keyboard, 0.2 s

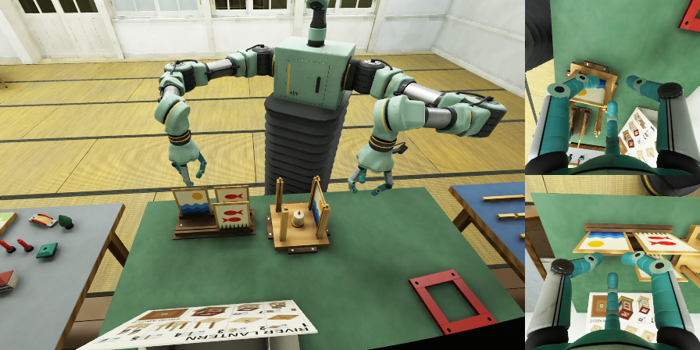R -239 549 591, 1 100 1, 91 0 -42, 31, tips 0 -23 147, 20 12 146, -20 12 146. L 301 514 511, 0 100 0, 78 0 -63, 45, tips 0 31 146, 26 -15 146, -26 -15 147. Base. Camera 763, 0 67 74, 100 0 0

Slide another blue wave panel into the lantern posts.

R> a5 f8 w1 e1
